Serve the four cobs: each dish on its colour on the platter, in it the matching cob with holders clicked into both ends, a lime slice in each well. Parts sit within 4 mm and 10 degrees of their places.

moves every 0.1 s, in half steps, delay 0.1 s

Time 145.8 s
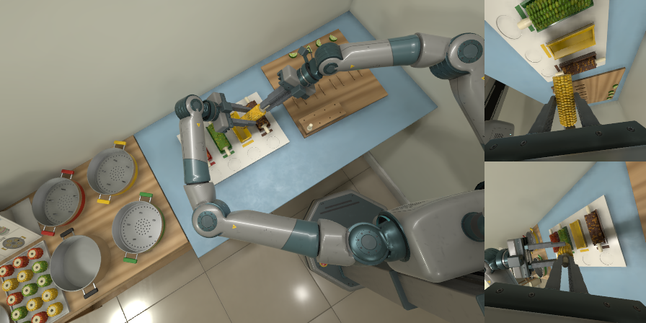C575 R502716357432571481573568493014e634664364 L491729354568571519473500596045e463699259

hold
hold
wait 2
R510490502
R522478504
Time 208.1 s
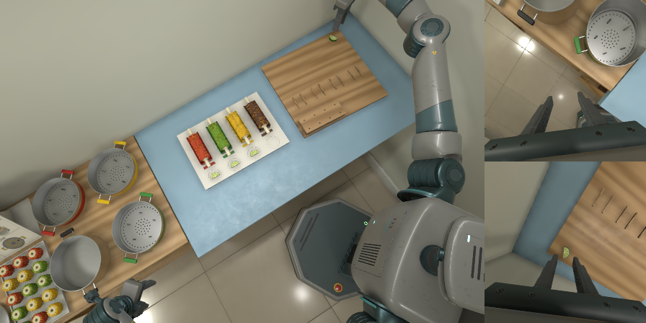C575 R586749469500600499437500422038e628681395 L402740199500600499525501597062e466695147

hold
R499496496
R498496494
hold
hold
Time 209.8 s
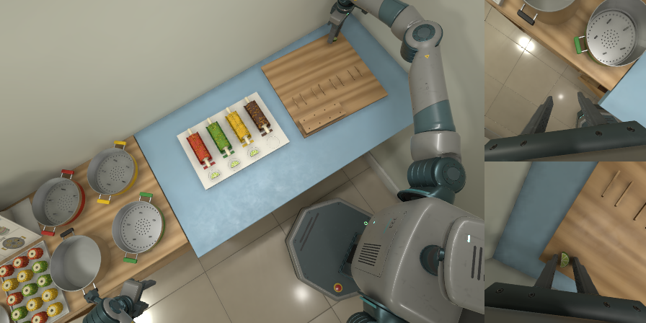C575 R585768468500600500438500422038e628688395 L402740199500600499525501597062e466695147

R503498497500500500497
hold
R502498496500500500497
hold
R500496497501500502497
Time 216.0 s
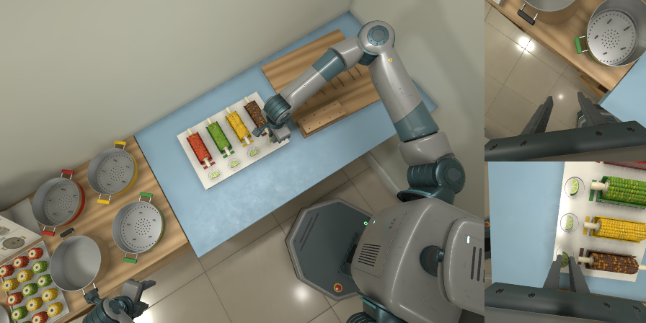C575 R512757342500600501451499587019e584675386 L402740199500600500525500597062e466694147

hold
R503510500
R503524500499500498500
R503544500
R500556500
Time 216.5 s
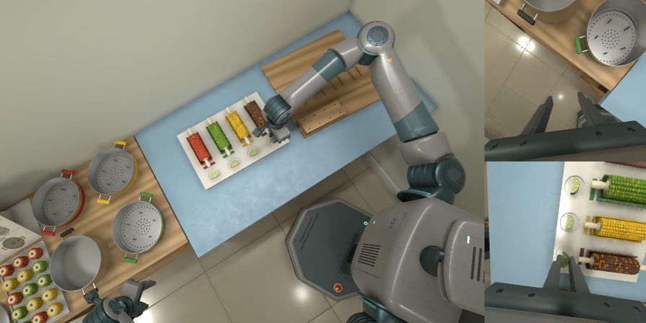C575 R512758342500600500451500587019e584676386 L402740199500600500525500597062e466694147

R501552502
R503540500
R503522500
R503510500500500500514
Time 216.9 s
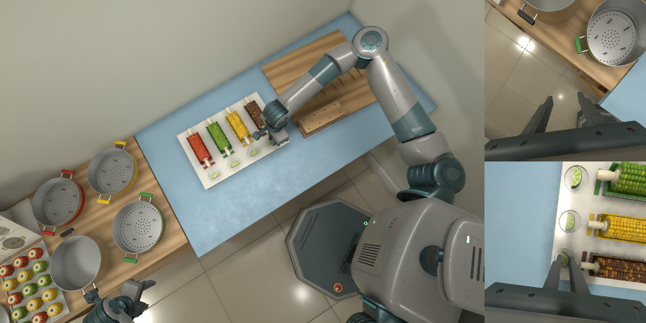C575 R512767343501600500451500587019e583680386 L402740199500600500525501597062e466694147

hold
hold
hold
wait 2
R503482500
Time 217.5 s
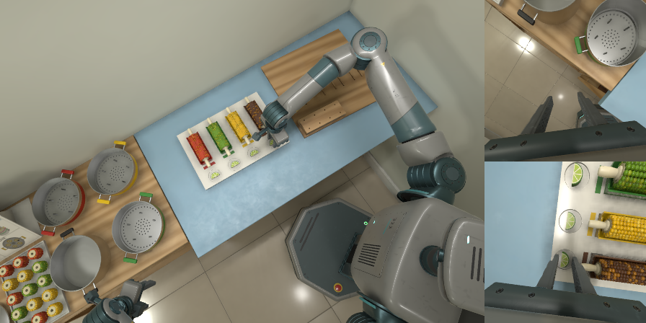C575 R512768343501600500451501587033e583681386 L402740199500600500525500597062e466694147

R503462500
R504424499
R510392496e516444497
R529370485e530428498
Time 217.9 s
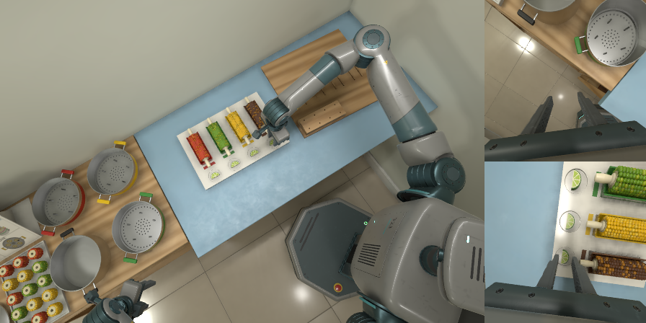C575 R512761342501600500451500587033e583679386 L402740199500600500525501597062e466694147

R554366474
R578376464
R586392459
R576420465
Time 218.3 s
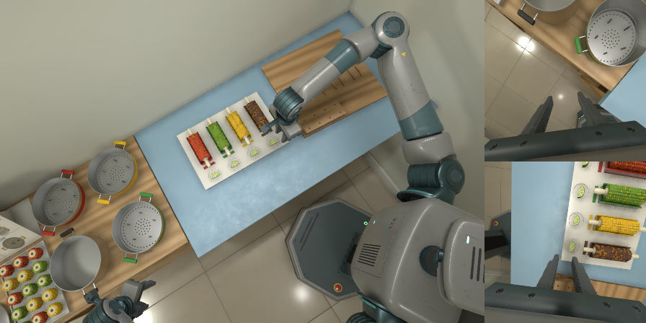C575 R521740338500600500451500587033e590667386 L402740199500600500525500597062e466695147

R557444474
R533470487
hold
hold
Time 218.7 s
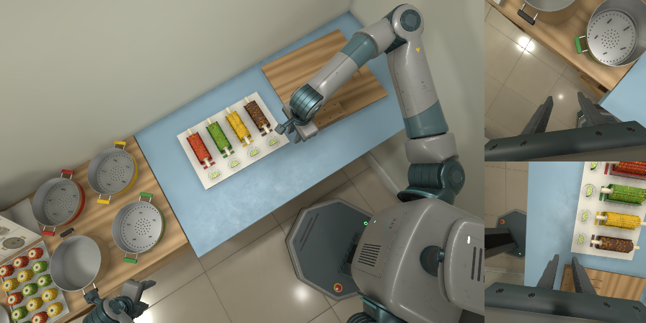C575 R530731334500600500451500587033e596662387 L402740199500600500525500597062e466695147

hold
hold
hold
hold
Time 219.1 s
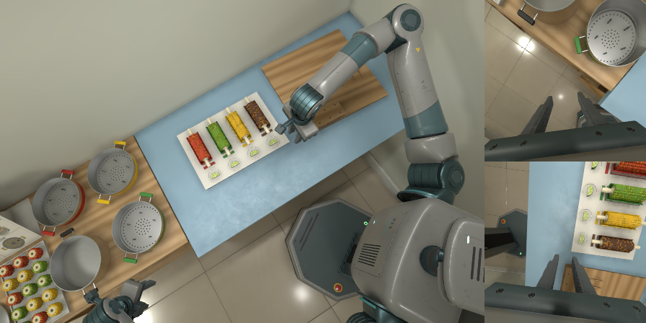C575 R530730334501600500451500587033e596662387 L402740199500600500525501597062e466695147

hold
hold
hold
hold
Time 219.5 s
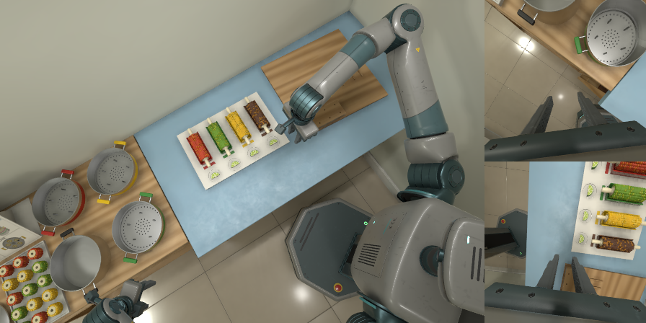C575 R530730334501600500451501587033e596662387 L402740199500600500525501597062e466695147

done
